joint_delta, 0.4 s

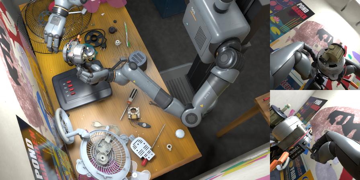R joints 81 50 -53 71 107 -43 -27, 766 -62 400, 36 37 -86, 46 73 50, 2, tips 17 37 123, 24 56 125, 6 55 124, -14 43 56. L joints 41 36 -41 105 126 45 -10, 697 22 370, 67 -70 24, -58 -69 -43, 0, tips 16 -37 107, 25 -54 109, 6 -44 72, -13 -40 64. Torso joints 593. Base. Camera 675 587 1384, -16 -35 -93, -94 33 4

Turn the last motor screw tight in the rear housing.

R501498501498502499498498t503516494i499489495m500495498r500500500 L531561458479374417522501t504485492i499516489m500500496r500500496 T499 B500500500
